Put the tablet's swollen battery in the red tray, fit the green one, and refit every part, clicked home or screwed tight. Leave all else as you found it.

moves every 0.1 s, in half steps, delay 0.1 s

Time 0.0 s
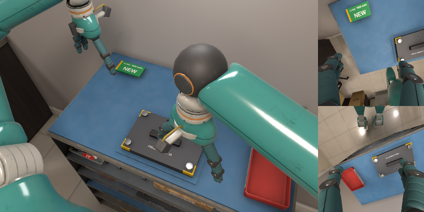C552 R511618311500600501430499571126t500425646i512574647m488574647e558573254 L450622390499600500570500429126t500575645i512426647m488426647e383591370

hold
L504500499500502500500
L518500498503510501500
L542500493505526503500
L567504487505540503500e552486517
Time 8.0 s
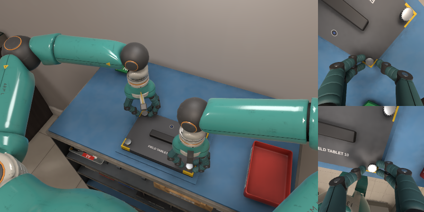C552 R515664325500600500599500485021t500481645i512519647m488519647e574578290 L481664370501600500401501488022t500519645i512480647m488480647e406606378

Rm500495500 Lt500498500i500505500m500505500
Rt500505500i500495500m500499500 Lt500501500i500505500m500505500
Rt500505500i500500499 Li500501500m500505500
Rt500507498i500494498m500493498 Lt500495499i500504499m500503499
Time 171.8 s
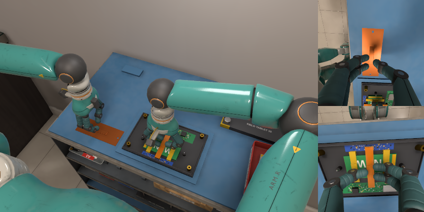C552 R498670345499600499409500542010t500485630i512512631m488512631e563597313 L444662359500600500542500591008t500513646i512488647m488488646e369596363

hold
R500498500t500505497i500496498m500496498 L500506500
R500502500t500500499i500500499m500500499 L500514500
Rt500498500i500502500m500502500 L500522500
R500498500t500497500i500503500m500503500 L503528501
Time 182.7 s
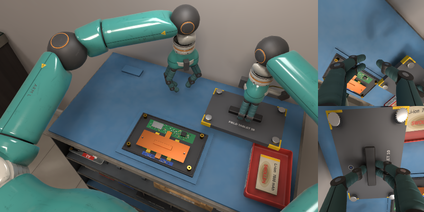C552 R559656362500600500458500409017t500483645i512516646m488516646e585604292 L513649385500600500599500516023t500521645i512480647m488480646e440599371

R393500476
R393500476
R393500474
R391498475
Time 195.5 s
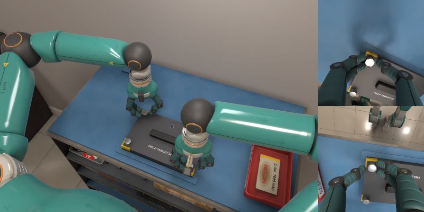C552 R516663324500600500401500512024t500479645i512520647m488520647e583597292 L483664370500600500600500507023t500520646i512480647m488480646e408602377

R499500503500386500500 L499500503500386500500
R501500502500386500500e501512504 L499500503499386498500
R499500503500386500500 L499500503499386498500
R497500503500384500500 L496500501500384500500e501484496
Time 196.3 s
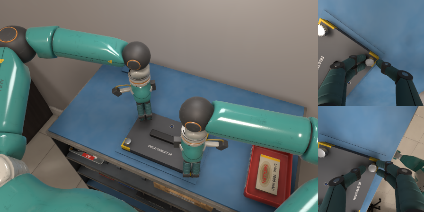C552 R515663325500600500506500400023t500479645i512520647m488520647e583604295 L482664371500600500475500597023t500520646i512480647m488480646e407597376

R497500499500390500500t500504500i500495500 L497500499500388500500t500494500i500505500m500504500
R497500499500406500500t500504500i500494500m500495500e499510504 L497500499500406500500t500494500i500506500m500504500
R497500499500426500500t500504500i500494500m500495500 L499500498500428500500t500495500i500505500m500504500
R498500501500458500500t500504500i500497500m500501500 L500498500499460498500t500499500i500500499m500504501
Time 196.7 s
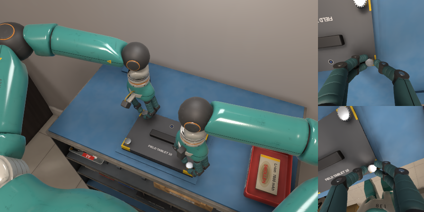C552 R515663325500600500573500432013t500484645i512514647m488515647e583606296 L481664371500600500415500552012t500514646i512486647m488484646e407593374

R501500502500492500500t500499500m500499500 L501500502500490500500t500496499i500503499m500501500
R501500502500528500500t500505498i500493497m500495498 L501500502500526500500t500490495i500507497m500505497
R501500502500558500500t500511495i500488495m500489496 L501500502500558500500t500484493i500512496m500509496e501504502
R501500502500586500500t500515493i500486494m500486494 L503500501500586500500t500487494i500510496m500507497
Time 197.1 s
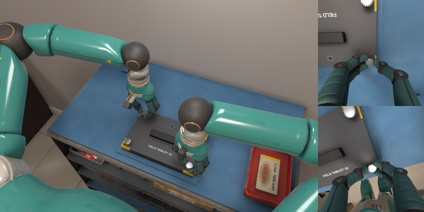C552 R515663325501600500571500429011t500486645i512513647m488514647e583607296 L481664371500600500417500555010t500513646i512486647m488486646e407593374

R501500502500606500500e502482493 L503500501501606502500
R503500501500612500500m500486495 L503500501501614502500i500510496m500508497
R502500499500614500500 L504500501500616500500t500486494i500511496m500509497
R502500499500616500500e500484494 L504500499500614500500t500485493i500513495m500510496e503512503
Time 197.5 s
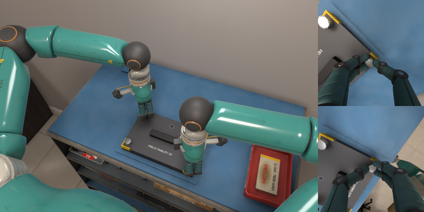C552 R516663325500600500500500400008t500487644i512512647m488513646e583604295 L482664371500600500481500598009t500512645i512487646m488486646e407596375

R502500499500616500500 L504500499500614500500t500484492
R502500499500616500500 L504500499501616502500m500510496
R502500499500614500500e498482494 L501500497501616502500e503508501
R499500498499614498500 L501500497500616500500
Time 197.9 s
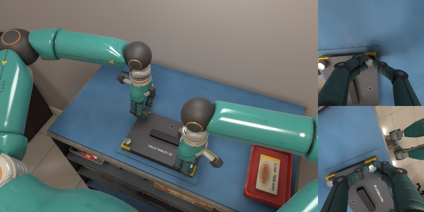C552 R516663325500600500423500436008t500487644i512512647m488513646e583601293 L483664371499600500563500577008t500512645i512487646m488486646e408599376

R499500498499616498500 L501500496500614500500
R499500498500616500500 L499498496500614500500
R499500498500614500500e498482492 L499500496500614500500e497508505
R499500498500614500500 L499500496503616501500
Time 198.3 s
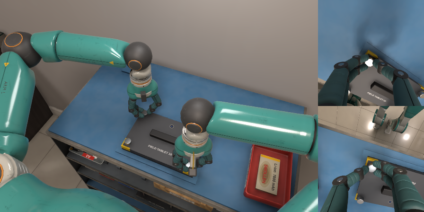C552 R516663324500600500402500519008t500487644i512512647m488513646e583598292 L483664370500600500600500501008t500512645i512487646m488486646e408602377

R499500498499614498500 L497500497503616501500
R499500498499616498500e495482497 L497500499500614500500
R497500499500616500500t500511495i500490496m500489495 L496500499498614501500
R497500499502614499500t500513494i500489495m500488495 L496500499501614502500e496506501
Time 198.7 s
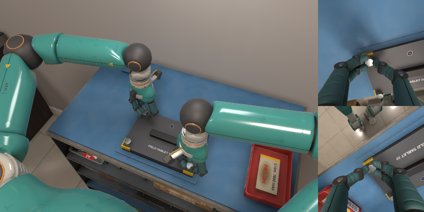C552 R516663324500600500451500587008t500487644i512512647m488513646e582594292 L483664370500600500565500424008t500512645i512487646m488486646e408605378

R497500499500614500500t500514494i500488495 L496500501501616502500
R497500499500616500500e491482499 L496498501500616500500
R498500501500616500500 L496500501500614500500
R498500501500616500500e491478497 L497500503501614502500
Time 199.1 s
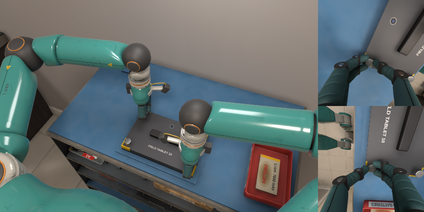C552 R515663324500600500536500593008t500487644i512511647m488513646e580590291 L482664369500600500483500402008t500512645i512487646m488486646e407607378

R498500501500614500500 L497498503501614502500
R498500501499614498500 L497500503500614500500e498506501
R498500501500610500500 L497500505500612500500
R498500501500596500500 L499498504500596500500
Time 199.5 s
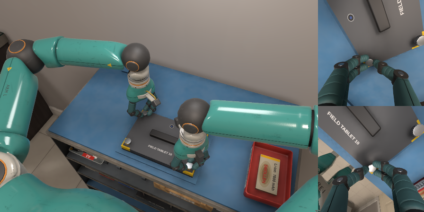C552 R515663324500600500595500533008t500487644i512512647m488513646e578586291 L482664370500600500414500450008t500512645i512487646m488486646e407609379

R498500501500574500500e492488501 L499500504500574500500
R498500501500540500500 L501500502502540499500
hold
R499500498500502500500 L501500502500502500500
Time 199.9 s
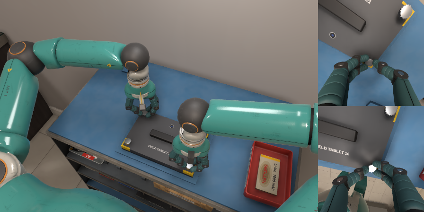C552 R515663325500600500599500488008t500487644i512512647m488513646e577584290 L481664370500600500400500493008t500512645i512487646m488486646e407611379

hold
hold
Rt500510496i500491497m500490496 Lt500488495i500510496m500508497
R497500499498492501500t500504499i500497499m500497499 L501498502500492500500t500496498i500503499m500503499
R497500499498468501500t500499500i500501500m500501500 L500498500500468500500t500501500i500499500m500499500
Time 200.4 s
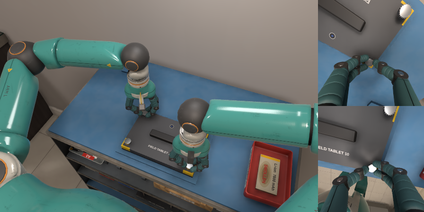C552 R515663325500600500599500487008t500487644i512512647m488513646e577584290 L481664370500600500400500494008t500512645i512487646m488486646e407611379

R499500498500442500500t500498500i500502500m500502500 L500500500500442500500t500502500i500498500m500498500
R499502498500414500500t500497500i500503500m500503500e508508499 L502500499500414500500t500503500i500497500m500497500e501488497
R501502497500394500500t500496500i500503500m500504500 L501500497500392500500t500504500i500496500m500496500
R501500497501386502500t500494500i500506499m500506500 L501500497499386498500t500507500i500495500m500495500
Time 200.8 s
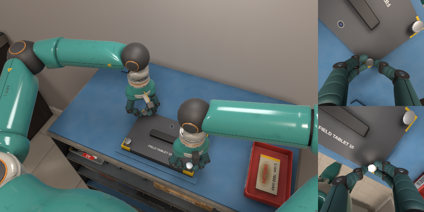C552 R515663324500600500596500528014t500485645i512515647m488515647e578586291 L482664370500600500411500454013t500515646i512485647m488484646e407609379

R501500497501386502500t500496500i500505499m500504500e508516499 L502500499499386498500t500505500m500498500e501488497
R502500499500386500500i500503500m500502500 L504500499500386500500m500499500
R502498499500386500500i500501500 L504500499500386500500i500499500
R504500499500384500500e506516500 L504500499499384498500e501488497
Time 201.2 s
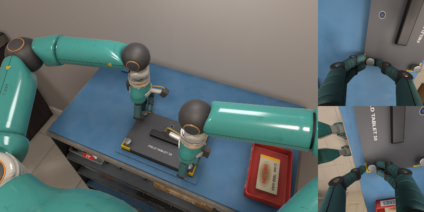C552 R515663324500600500541500591023t500480645i512520646m488520647e580589291 L482664370500600500478500402023t500521646i512480647m488480646e407607378

R504500501500384500500 L503500501499384498500
R503500501500384500500t500499501 L501500502500386500500
R503500503500386500500e505516503 L503500501500386500500
R503500503500386500500 L503500501499384498500
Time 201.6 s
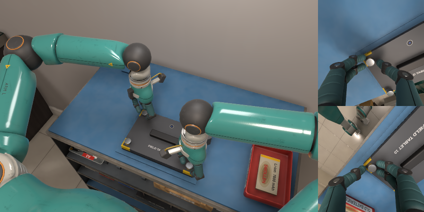C552 R516663324500600500455500589024t500479645i512520647m488520647e582594291 L482664370500600500561500421024t500521646i512480647m488480646e408605378

R503500501500384500500e501512504 L501500502499384498500e500484494
R501500502498386501500 L501500502500386500500
R499500503500386500500 L501498502500386500500
R499500503500384500500e502514506 L499500503499384498500
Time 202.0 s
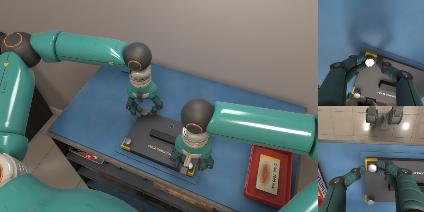C552 R516663324500600500406500534024t500479646i512520647m488520647e583597292 L483664370500600500599500485024t500521646i512480647m488480646e408602377

R499500503500384500500 L499500504499384498500
R499500503500384500500 L499500503500386500500e503482495
R499500503500386500500e503510503 L498500501500386500500
R499500503500386500500 L498500501499384498500
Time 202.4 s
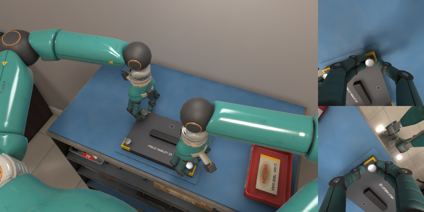C552 R516663325500600500420500440024t500479646i512520647m488520647e583600293 L483664371500600500567500574024t500521646i512480647m488480646e408599376

R497500503500386500500 L496500501499386498500
R496500501500386500500e502514506 L496500501498386501500
R498500501500384500500t500505500i500496500m500495500 L498500501500384500500t500495500i500505500m500503501
R499500498500384500500t500506500i500495500 L497500499500386500500m500504501
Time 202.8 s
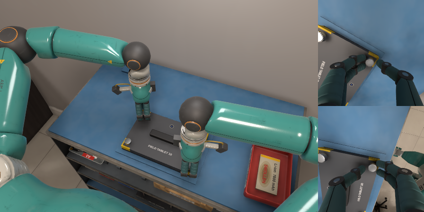C552 R515663325500600500495500400024t500479646i512520647m488520647e583603295 L482664371500600500486500599024t500521646i512480647m488480646e407597376

R497500499500388500500t500506500i500495500m500495500e501512502 L497500497499388498500t500495500i500505500m500504500e498484494
R497500499500406500500t500506500i500495500m500494500 L497500499499406498500t500495500i500506500m500506500
R497500499500428500500t500506500i500495500m500499500 L499498498499428498500t500495500i500506500m500506500
R500500500500458500500t500501500i500495500 L500500500500458500500t500495500i500501500m500503500
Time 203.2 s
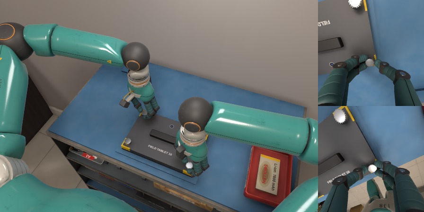C552 R515663325500600500569500428013t500485646i512515647m488515647e583606296 L481664371500600500418500558013t500515646i512485647m488484647e407593374

R500500500500492500500t500504498i500497499m500496499 L501500502500492500500t500496498i500503498m500503498
R501502502500528500500t500510495i500493497m500491497 L501500502500528500500t500491495i500507496m500508496
R501502502500558500500t500513494i500492496m500489496e503488495 L501500502500558500500t500485493i500512495m500512495
R503500501500586500500 L503500501501586502500t500484493i500513495m500512495
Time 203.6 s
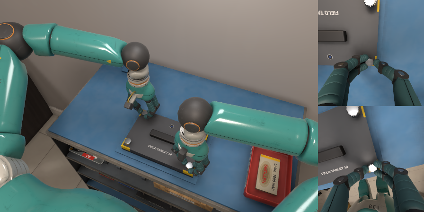C552 R515663325500600500575500434010t500487646i512514647m488514647e583607296 L481664371500600500414500550010t500514646i512486647m488486647e407593374

R503500501500606500500i500492497 L503500501501606502500t500485493m500512495e503510503
R503500501500614500500e500484494 L503498501500612500500
R503498501500614500500t500513495i500490497m500489496 L503498501500614500500
R502500499500614500500t500515494i500489496m500487496 L504500501501616502500
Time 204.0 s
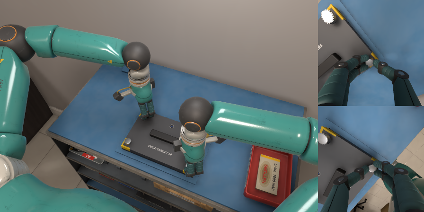C552 R515663325500600500510500401009t500487645i512513646m488514647e583604295 L482664371500600500470500595008t500513645i512487646m488487646e407596375

R502500499500616500500t500513495i500490496m500489496e500484494 L504500499501614502500e503510503
R502500499500616500500t500511495i500491496m500490496 L502498499500614500500
R501500497500614500500 L502498499500616500500
R501500497500614500500t500513494i500490496m500489496e496484495 L501500497500614500500
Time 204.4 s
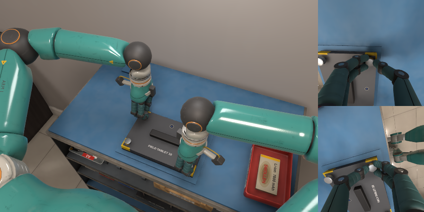C552 R516663325500600500430500429009t500488646i512513647m488513647e583601293 L483664371500600500555500584008t500513645i512487646m488487646e408599376

R499500498499614498500t500512495i500492497m500491496 L501500497502614499500
R499500498499614498500 L501500497502616499500e503506501
R499500498500616500500 L499498498501616502500
R499500498500616500500t500513494i500491496m500490496e499478492 L499498496501616502500
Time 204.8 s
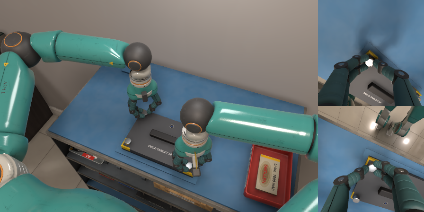C552 R516663324501600500400501507009t500487646i512513646m488513646e582598292 L483664370500600500599500512008t500513645i512487646m488487646e408602377

R497500499500614500500t500515494i500489496m500488496 L499500496500614500500
R497500499500616500500t500513494i500490496m500489496 L497500499500614500500
R497500499500616500500t500515494i500489496m500488496 L497500499501616502500
R497500499500614500500t500517492i500489495m500487495e491482499 L497500499501614502500e497506499
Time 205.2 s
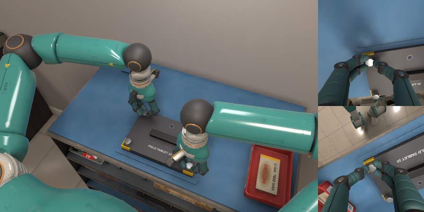C552 R516663324500600500442500582009t500487646i512513646m488513646e582594291 L483664370500600500573500431008t500513645i512487646m488487646e408605378

R496500499499614498500t500514494i500490496m500489496 L496498499500614500500
R496500501499616498500t500516493i500489496m500488495 L496498501500616500500
R496500501500616500500t500516492i500488495m500487495e493482498 L496500501501616502500
R498500501502614499500 L496500501501614502500
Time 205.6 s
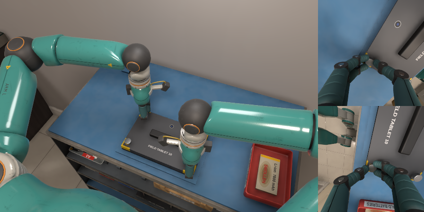C552 R515663324500600500526500597008t500487646i512513646m488513647e580590292 L482664369500600500493500400008t500513645i512487646m488487646e407607378

R498500501500614500500 L497500503500614500500e496506501
R499500503500614500500t500514494i500490496m500489496 L497500503500616500500
R499500503500612500500t500515493i500489495m500487495e489478497 L497498503501612502500
R499500503499596498500t500514494i500490496m500489496 L499500503501594502500
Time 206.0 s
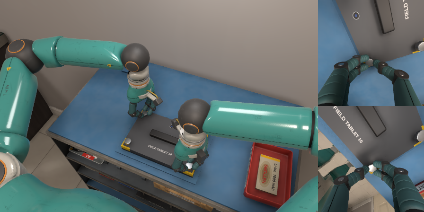C552 R515663324500600500591500542008t500488645i512513646m488513647e579587291 L482664370500600500419500441008t500513645i512487646m488487646e407609378

R501500502499574498500t500511495i500492497m500491496 L499500503500572500500
R500500500500542500500 L499498503500542500500
hold
hold
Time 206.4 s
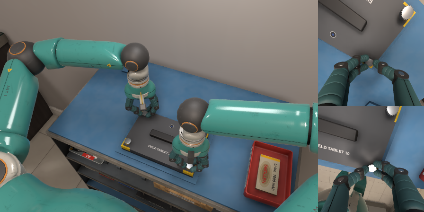C552 R515663325500600500599500488009t500487645i512513646m488513647e577584291 L481664370500600500400500492008t500512645i512487646m488487646e407611379

hold
Rt500506498i500496499m500495499 Lt500493497i500506498m500506498
R500500500500494500500t500499500i500499500m500499500 L500500500500494500500t500501500i500501500m500501500
R499500498500470500500t500498500i500501500m500501500 L500500500500470500500t500502500i500499500m500499500
R499500498500442500500t500497500i500503500m500503500 L500500500500442500500t500502500i500497500m500497500
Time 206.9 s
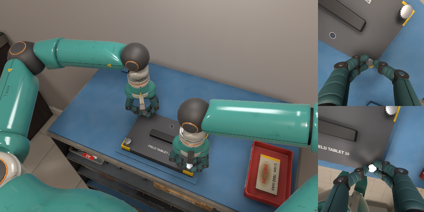C552 R515663325500600500599500490010t500486646i512514647m488514647e577584291 L481664370500600500400500491010t500513645i512487647m488486646e407611379

R499500498500414500500t500497500i500504500m500504500 L500500500500414500500t500503500i500496500m500496500e499484498
R501502497500396500500t500494500i500505500m500506500 L501500497500394500500t500505500i500494500m500495500
R502500499501388502500e508516499 L501500497499386498500t500505500i500495500
R502500499501386502500i500502500 L503500497499386498500
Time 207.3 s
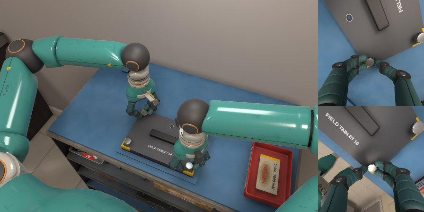C552 R515663324500600500588500548018t500482646i512518647m488517647e579587291 L482664370500600500423500436017t500517645i512483647m488482647e407608378

R502500499500384500500m500501500e506512500 L504500499500386500500i500499500
R504500499500384500500 L504500499500386500500t500501500
R504500499500386500500 L502498499499384498500e503488497
R504500499500386500500 L503500501499384498500
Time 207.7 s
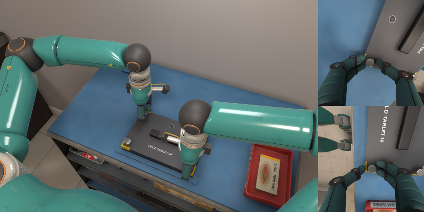C552 R515663324500600500519500598024t500479646i512520647m488520647e580591291 L482664370500600500500500400023t500521645i512480647m488480647e408607378

R503500501500386500500e504510501 L503500501500386500500
R503500503500384500500 L503498501500386500500
R501500502500386500500 L503500501499386498500
R501500502500384500500 L501502504499384498500e499484496
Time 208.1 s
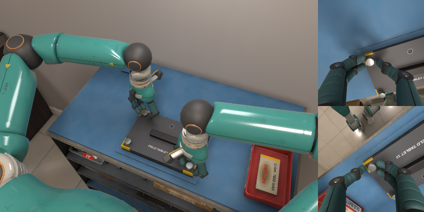C552 R516663324500600500437500578024t500479646i512520647m488520647e582594291 L483664370500600500577500436024t500521645i512480647m488480647e408604378

R501500504500384500500 L499500504500384500500
R501500504500384500500e503512503 L501500502500384500500
R501500502500386500500 L501500502500386500500
R499500503500386500500 L499498503499386498500
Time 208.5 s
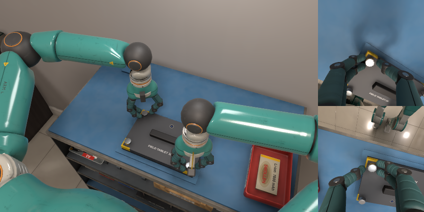C552 R516664325500600500400500501024t500479646i512520647m488520647e583598292 L483664370500600500598500519024t500521645i512480647m488480647e408601377

R499500503500384500500e500514506 L499500503499384498500
R499500503500384500500 L498500501500384500500e499486496
R497500503500386500500 L496500501500386500500
R496500501500386500500 L496500501500386500500e496482495
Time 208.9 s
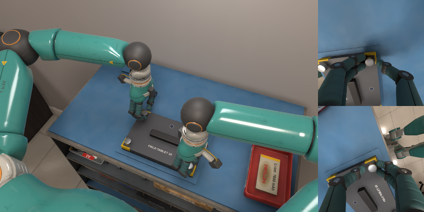C552 R516663325500600500435500424024t500479646i512520647m488520647e583601293 L483664371500600500549500587024t500521645i512480647m488480647e408599376

R498500501500386500500 L498500501499386498500
R498500501500384500500t500505500i500495500m500495500e501510504 L497500499499384498500t500496500i500505500m500504500
R497500499500384500500t500506500i500494500 L497500499500384500500t500495500i500506500m500505500
R497498499500390500500m500494500 L497498499500390500500m500505500e498482494
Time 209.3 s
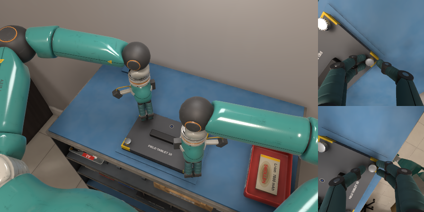C552 R515664325500600500517500401023t500480646i512519647m488519647e583604295 L482665371500600500464500593023t500520645i512480647m488481647e407596375

R497500499501406502500t500506500i500494500m500494500 L499500498499404498500t500495500i500506500m500505500
R499502498501428502500t500506500i500494500m500499500 L499500498499426498500t500495500i500506500m500505500
R500500500500458500500t500503500i500499500 L498502501498460501500t500495500i500501500m500505500
R500500500500490500500t500506497i500495497m500495498 L500500500500492500500t500497499i500503499m500503499
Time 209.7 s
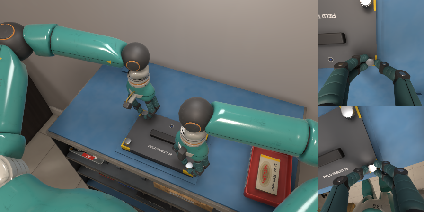C552 R515663325500600500577500436011t500486646i512514648m488514647e583607295 L482664370500600500412500547012t500515646i512487647m488486647e407593374

R501502502500528500500t500512494i500490495m500489496e499492498 L501502502500526500500t500492496i500508497m500508497
R501502502500560500500t500516492i500486494m500486495 L501500502500558500500t500486493i500513494m500512494
R501500502500586500500m500487495 L501500502501586502500t500490495i500510496m500508496
R503500501500604500500m500486495e500484494 L501500502501606502500
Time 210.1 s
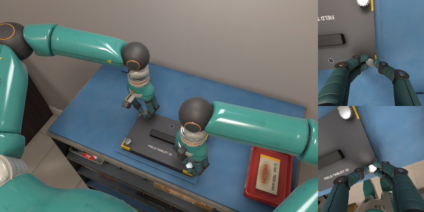C552 R515664325500600500566500425009t500487645i512513646m488514647e583606295 L482664371500600500421500561009t500514645i512487647m488487647e407594375

R503500501499614498500 L503500501500614500500
R502500499499616498500 L503500501500616500500t500489495m500508497e499508503
R502500499500614500500 L503500501500616500500t500488495i500510496m500509497
R502500499500614500500e501480491 L503500501503614501500t500486494i500512495m500511496
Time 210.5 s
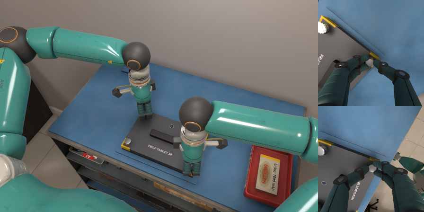C552 R516664325500600500488500401008t500487645i512512646m488513647e583603295 L482664371500600500492500600009t500513645i512488647m488487646e407597376

R502500499500616500500 L502500499502614499500
R502500499500616500500 L502500499500616500500
R501500497500614500500 L502500499501616502500
R499500498499616498500e498480494 L501500497501616502500e503504503
